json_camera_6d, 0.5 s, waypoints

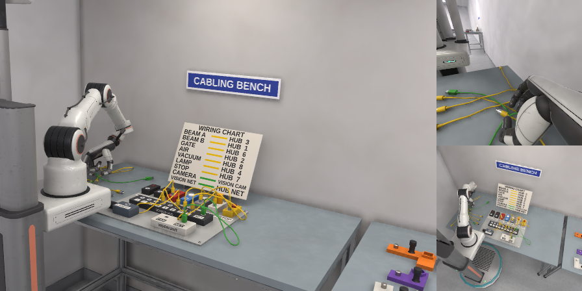R -584 150 2066, 10 95 -29, -95 1 -31, 12, tips 24 43 154, 25 90 156, 9 62 105, -14 57 94, -31 55 85. Base. Camera 671, 6 -97 -22
{"arm": {"position": [-0.584, 0.150, 2.066], "rotation": [0.291, -0.305, -0.907, -0.951, 0.009, -0.309], "gripper": 0.012, "thumb": [0.024, 0.043, 0.154], "index": [0.025, 0.090, 0.156], "middle": [0.009, 0.062, 0.105], "ring": [-0.014, 0.057, 0.094], "little": [-0.031, 0.055, 0.085]}, "base": [0.000, 0.000, 0.000]}

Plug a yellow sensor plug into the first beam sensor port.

{"arm": {"position": [-0.579, 0.160, 2.051], "rotation": [0.231, -0.303, -0.924, -0.971, -0.007, -0.240], "gripper": 0.012, "thumb": [0.024, 0.043, 0.154], "index": [0.024, 0.090, 0.156], "middle": [0.009, 0.062, 0.105], "ring": [-0.014, 0.057, 0.094], "little": [-0.030, 0.055, 0.085]}, "base": [0.000, 0.000, 0.000]}
